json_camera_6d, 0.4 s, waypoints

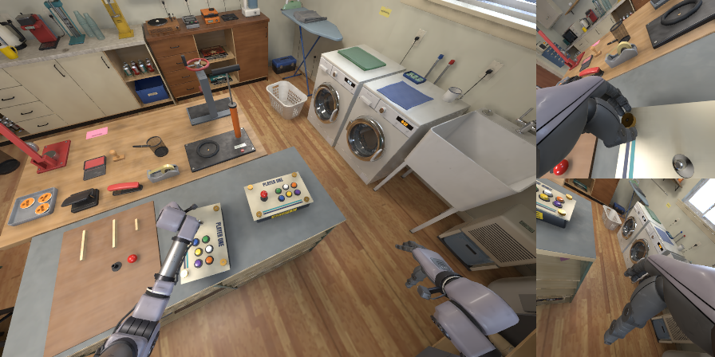R 459 290 600, 0 54 84, 20 -82 53, 96, tips 15 -12 123, 26 105 124, 5 106 125, -16 106 122, -40 102 103. L -392 171 817, 2 53 85, 72 58 -38, 31, tips 15 -24 124, 22 -70 126, 5 -70 125, -11 -40 66, -27 -37 59. Base. Head 11 57. Camera 855, 0 -54 -84
{"right": {"position": [0.459, 0.290, 0.600], "rotation": [-0.980, -0.166, 0.108, 0.199, -0.824, 0.530], "gripper": 0.096, "thumb": [0.015, -0.012, 0.123], "index": [0.026, 0.105, 0.124], "middle": [0.005, 0.106, 0.125], "ring": [-0.016, 0.106, 0.122], "little": [-0.040, 0.102, 0.103]}, "left": {"position": [-0.392, 0.171, 0.817], "rotation": [0.698, -0.611, 0.372, 0.716, 0.584, -0.383], "gripper": 0.031, "thumb": [0.015, -0.024, 0.124], "index": [0.022, -0.070, 0.126], "middle": [0.005, -0.070, 0.125], "ring": [-0.011, -0.040, 0.066], "little": [-0.027, -0.037, 0.059]}, "base": [0.000, 0.000, 0.000], "head": [0.200, 0.999]}

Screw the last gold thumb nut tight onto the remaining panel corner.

{"right": {"position": [0.459, 0.290, 0.600], "rotation": [-0.980, -0.167, 0.107, 0.199, -0.824, 0.530], "gripper": 0.096, "thumb": [0.015, -0.012, 0.123], "index": [0.026, 0.105, 0.124], "middle": [0.005, 0.106, 0.125], "ring": [-0.016, 0.106, 0.122], "little": [-0.040, 0.102, 0.103]}, "left": {"position": [-0.393, 0.171, 0.817], "rotation": [-0.100, -0.841, 0.532, 0.995, -0.086, 0.051], "gripper": 0.031, "thumb": [0.015, -0.023, 0.124], "index": [0.023, -0.070, 0.126], "middle": [0.005, -0.070, 0.125], "ring": [-0.011, -0.040, 0.066], "little": [-0.027, -0.037, 0.059]}, "base": [0.000, 0.000, 0.000], "head": [0.197, 1.000]}
